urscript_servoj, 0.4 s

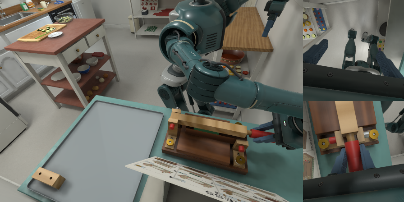R joints 103 48 -114 76 -65 106 4, 439 -336 128, -50 1 -87, -33 92 20, 29. L joints 125 49 -91 124 -57 97 -103, 313 163 286, 0 0 -100, 0 -100 0, 110. Torso joints 414. Base. Camera 366 -759 613, -49 51 -70, 78 62 -10
servoj([1.8000, 0.8356, -1.9812, 1.3294, -1.1310, 1.8473, 0.0620]) # right
rq_move(188) # right
servoj([2.1799, 0.8477, -1.5940, 2.1610, -0.9911, 1.7000, -1.7931]) # left
rq_move(0) # left
set_torso([0.414])
set_base([0.000, 0.000, 0.0000])

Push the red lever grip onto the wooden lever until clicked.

servoj([1.8092, 0.8734, -1.9824, 1.3829, -1.1359, 1.8442, 0.0790]) # right
rq_move(254) # right
set_base([0.000, 0.000, -0.0001])
